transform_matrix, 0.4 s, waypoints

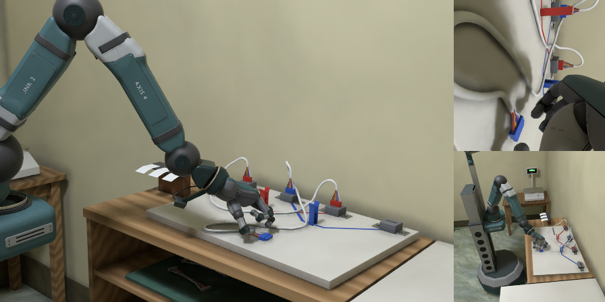R 401 -447 39, -9 -70 -71, 99 -12 -1, 25, tips 17 19 106, 16 74 108, 7 44 74. Base. Camera -618 -1063 505, 80 56 -24, 58 -82 2
matrix: 0.078 0.992 -0.094 0.401 0.703 -0.122 -0.701 -0.447 -0.707 -0.011 -0.707 0.039; gripper: 0.025; thumb: 0.017 0.019 0.106; index: 0.016 0.074 0.108; middle: 0.007 0.044 0.074
base: 0.000 0.000 0.000

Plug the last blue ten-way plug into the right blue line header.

matrix: 0.079 0.993 -0.091 0.402 0.689 -0.120 -0.714 -0.451 -0.720 -0.006 -0.694 0.021
